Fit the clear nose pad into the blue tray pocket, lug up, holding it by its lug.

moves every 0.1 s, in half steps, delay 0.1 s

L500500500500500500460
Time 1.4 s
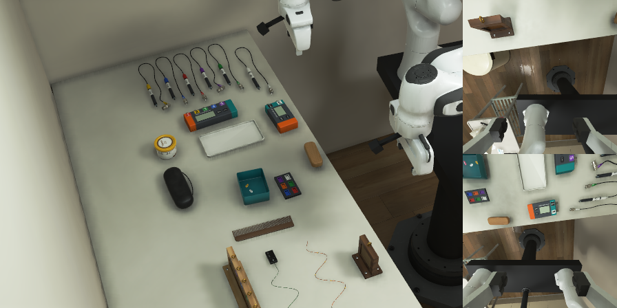C547 R520820651500600500480500598080e618765720 L586837545500600500479500598080e704768562

L489504504500504500460
L473508507500508500460
L452514513500514500500
L436520519500520500460
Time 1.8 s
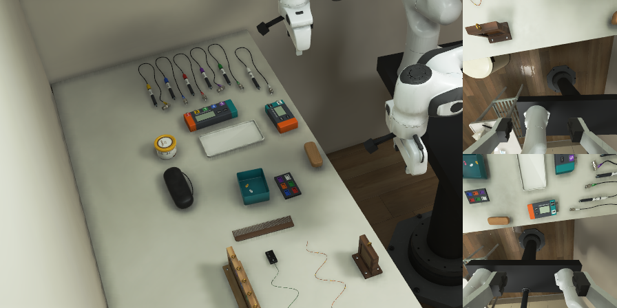C547 R520820651500600500480500598080e618765720 L580839547500600500486500599046e698766561

L419524523500524500462
L409528527500528500500
L405530529500530500500
L403530529501530503500
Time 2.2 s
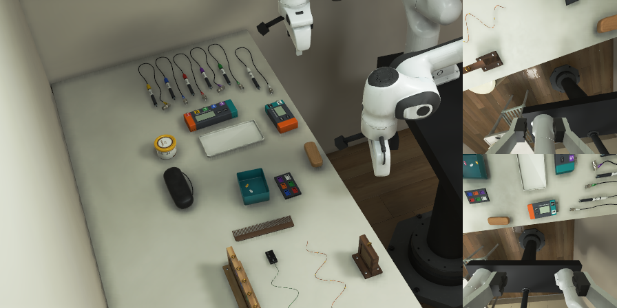C547 R520820651500600500480500598080e618765720 L559845553501600500510500600006e677762558

L403530529501530503500
L404530527499528502500
L403530529499528502500
L403530529501530503500
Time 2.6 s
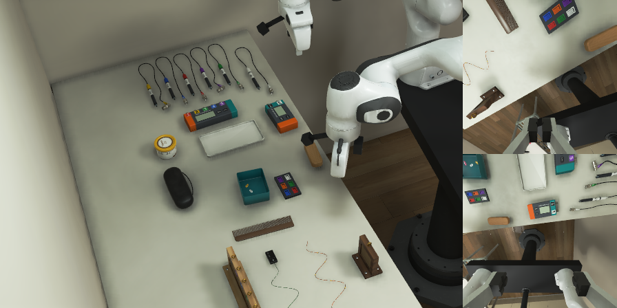C547 R520820651500600500480500598080e618765720 L540851559501600500529500596006e654764557

L403532529501530503500
L404534527499530502500
L406536528500530500500
L406538528502528501500
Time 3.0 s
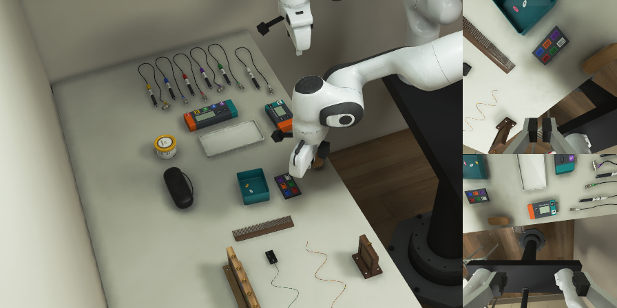C547 R520820651500600500480500598080e618765720 L516860566501600500553499585006e633773558

L406542528501528503500
L409544527501530503500
L411550526499530502500
L414554525499530502500
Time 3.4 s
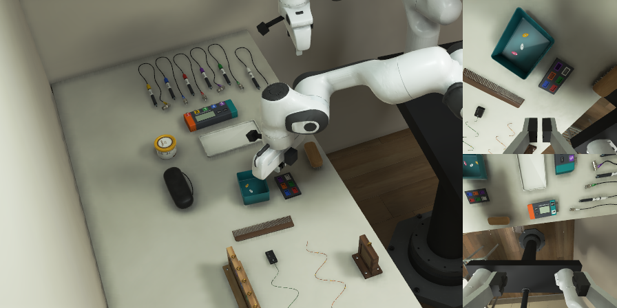C547 R520820651500600500480500598080e618765720 L497870572501600500571499571006e614788559

L424556522501526503500
L437552517501522503500
L453544512499518502500
L467534509499514502500
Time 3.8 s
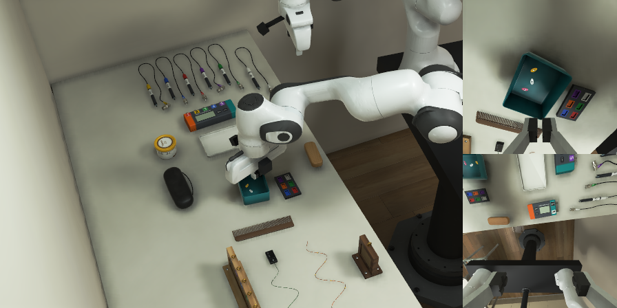C547 R520820651500600500480500598080e618765720 L485880575501600500581499559006e602806560

L480520506501508503500
L489512504501504503500
L495506502
hold
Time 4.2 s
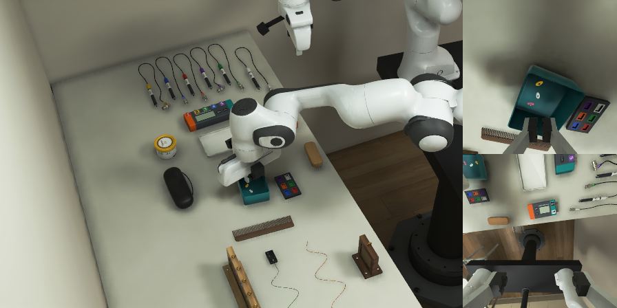C547 R520820651500600500480500598080e618765720 L482883576500600500583500556006e599810561

L500500500500500500500
L500500500
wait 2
L500508500
L498522499500498500500
L496534498500496500500
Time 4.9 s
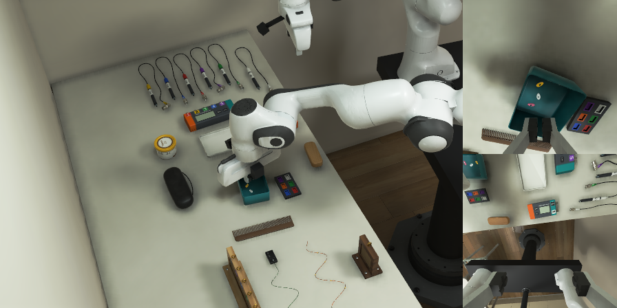C547 R520820651500600500480500598080e618765720 L482885576500600500583500556006e599811561

L496538498500494500500
L498530499
L500524500
L500516500
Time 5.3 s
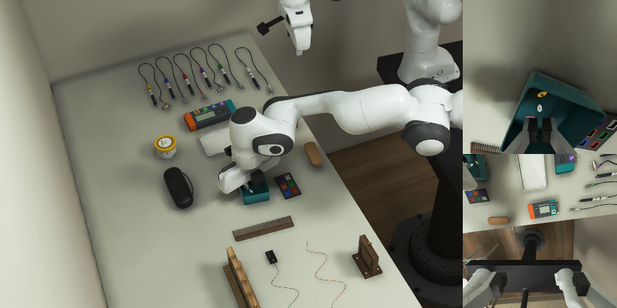C547 R520820651500600500480500598080e618765720 L481892576500600500581500558006e598814561

L500510500
hold
hold
L500502500
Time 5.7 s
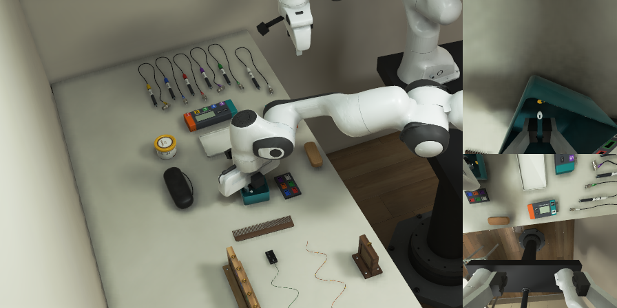C547 R520820651500600500480500598080e618765720 L481893576500600500581500558006e598815561

L501506498
L501510498
L500508500
L500506500
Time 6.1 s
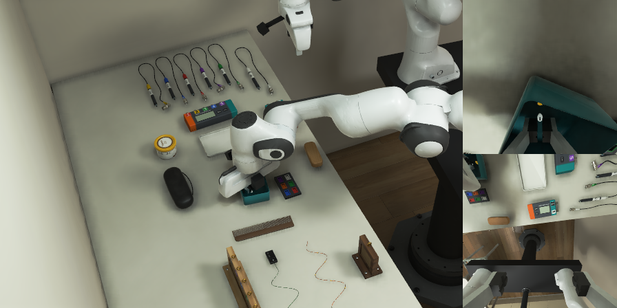C547 R520820651500600500480500598080e618765720 L481895575500600500581500558006e597815561

L500504500
hold
hold
hold
